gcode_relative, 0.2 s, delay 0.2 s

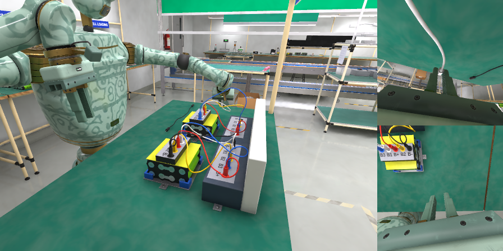R 370 -348 253, 15 2 -99, 19 -98 1, 20. L 586 391 83, -9 63 -77, -99 -15 0, 13. Base. Camera 752 -695 431, -29 86 -41, 95 32 1

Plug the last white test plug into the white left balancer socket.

T2 G91 G1 X8.9 Y-14.4 Z23.4 A-7.7 B-1.5 C1.7 S0.5
